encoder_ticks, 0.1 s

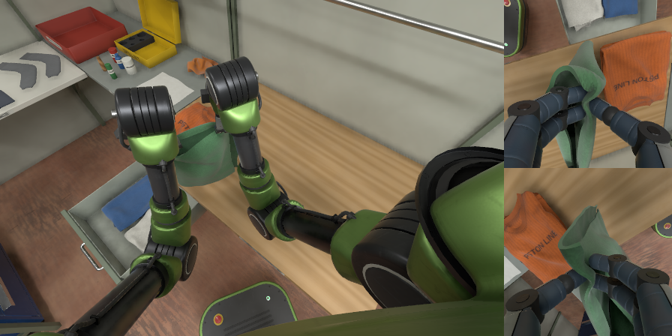R joints -18 31 132 -14 -110 -168, 550 -97 1158, 22 8 -97, -97 7 -22, 0, tips 0 -7 142, 12 10 144, -12 8 144. L joints -29 31 130 -30 -111 -162, 532 41 1157, 23 -4 -97, 96 19 22, 0, tips 0 8 142, 12 -9 145, -12 -9 145. Torso joints 608. Base. Head -20 56. Camera 104 -26 1602, 52 -19 -83, -34 -94 0
1841,2396,3546,1884,796,134,0,0,-7,142,12,10,144,-12,8,144,1716,2404,3523,1706,787,202,0,0,8,142,12,-9,145,-12,-9,145,608,0,0,2048,1820,2686

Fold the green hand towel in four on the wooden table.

1840,2393,3552,1881,799,133,0,0,4,137,12,0,141,-12,-1,140,1713,2401,3529,1703,789,202,0,0,-4,137,12,1,141,-12,1,140,608,37,27,2124,1821,2685
